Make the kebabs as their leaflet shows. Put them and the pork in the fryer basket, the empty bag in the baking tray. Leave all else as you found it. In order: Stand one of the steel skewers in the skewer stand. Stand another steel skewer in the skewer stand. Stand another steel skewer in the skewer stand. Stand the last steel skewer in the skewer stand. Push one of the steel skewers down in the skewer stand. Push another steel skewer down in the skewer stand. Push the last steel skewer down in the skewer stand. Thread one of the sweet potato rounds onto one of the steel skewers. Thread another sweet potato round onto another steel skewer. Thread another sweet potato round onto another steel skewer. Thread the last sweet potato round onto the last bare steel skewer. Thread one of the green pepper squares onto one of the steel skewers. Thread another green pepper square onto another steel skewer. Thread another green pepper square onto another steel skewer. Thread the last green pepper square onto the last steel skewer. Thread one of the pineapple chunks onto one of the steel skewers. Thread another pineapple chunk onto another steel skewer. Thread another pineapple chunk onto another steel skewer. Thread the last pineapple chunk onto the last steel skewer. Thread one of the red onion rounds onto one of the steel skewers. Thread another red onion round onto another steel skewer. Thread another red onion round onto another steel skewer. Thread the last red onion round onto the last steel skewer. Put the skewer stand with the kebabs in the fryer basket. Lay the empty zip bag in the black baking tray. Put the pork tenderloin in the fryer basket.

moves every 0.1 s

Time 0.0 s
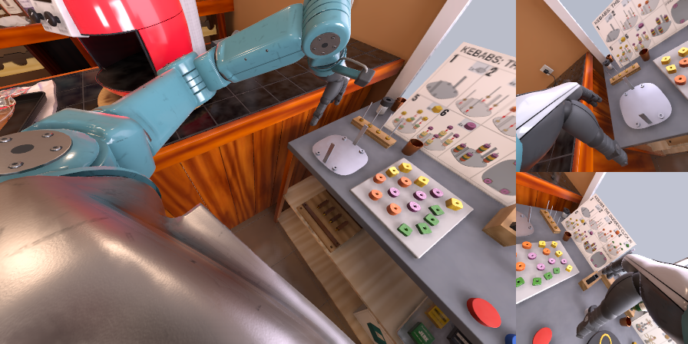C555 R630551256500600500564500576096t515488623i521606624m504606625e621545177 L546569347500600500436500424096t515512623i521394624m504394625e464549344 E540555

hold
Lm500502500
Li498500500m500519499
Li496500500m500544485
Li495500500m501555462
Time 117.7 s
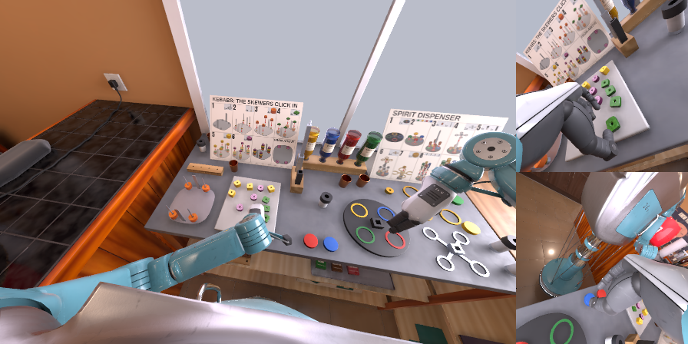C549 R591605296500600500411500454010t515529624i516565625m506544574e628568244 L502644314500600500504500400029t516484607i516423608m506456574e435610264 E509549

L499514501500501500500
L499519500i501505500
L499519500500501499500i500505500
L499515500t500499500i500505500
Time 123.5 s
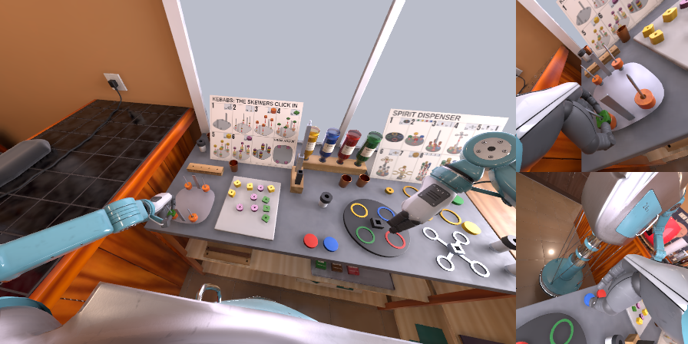C549 R591604296500600500411500454010t515529624i516565625m506544574e628568244 L422646326500600500503500400011t517472607i517436608m506455563e376573250 E509549

L500501500t500501500i500499500
L500499500t500502500i500498500
L500487500t500503500i500498500
L500473500t500503500i500498500
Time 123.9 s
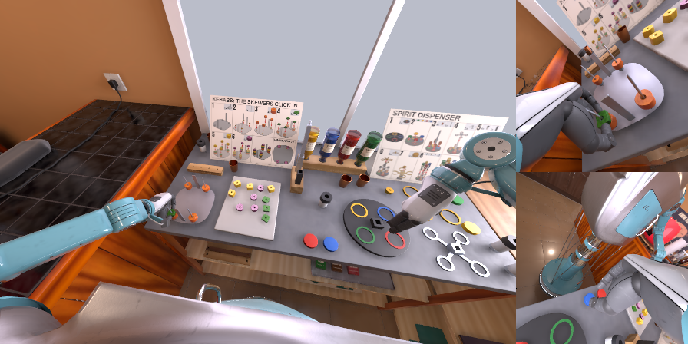C549 R591604296500600500411500454010t515529624i516565625m506544574e628568244 L422644326500600500503500400015t517474607i517433608m506455563e376572250 E509549

L500465500t499508500i499491499m500501504
L500465500499501500500t498509500i499489499m500501506
L503472500499502500500i499492499m500500506
L506481500500504500500m500500506
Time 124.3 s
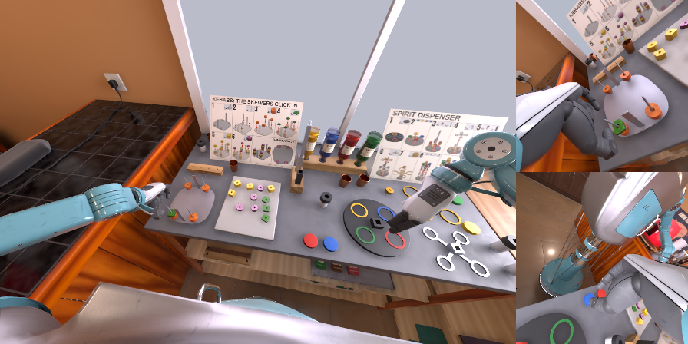C549 R591604296500600500411500454010t515529624i516565625m506544574e628568244 L422631326500600500501500400028t516483607i516423608m506456568e372561253 E509549

L511490500500507500500t500501500m500500506
L516496500500511500500
L523499500500515500500
L527501499500517500500m500500501
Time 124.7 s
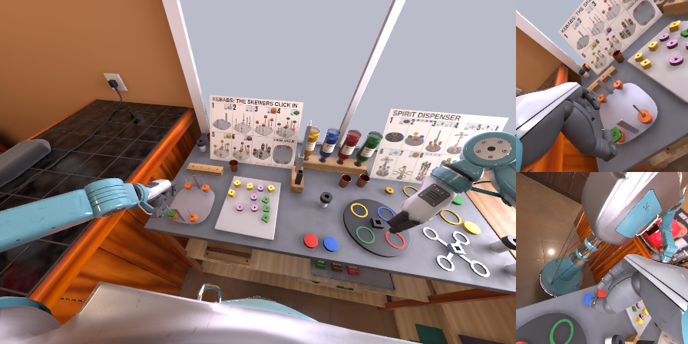C549 R591604296500600500411500454010t515529624i516565625m506544574e628568244 L429628326500600500486500401029t515484607i516423607m506456574e372562254 E509549

L529501499500518500500
L530501499500519500500
L530501500500519499500
L529501500500519499500
